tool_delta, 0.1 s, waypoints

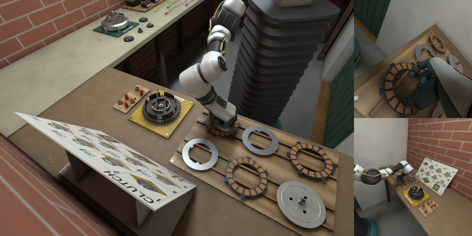R 135 538 422, 0 100 0, 95 0 -30, 26, tips 18 17 124, 23 80 126, 6 35 76, -9 33 67, -20 32 67. Base. Camera 558, -4 76 65, 100 6 0

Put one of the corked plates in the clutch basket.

R500500470501500500531t499479499i502518498r500500501l501500499 B500501500
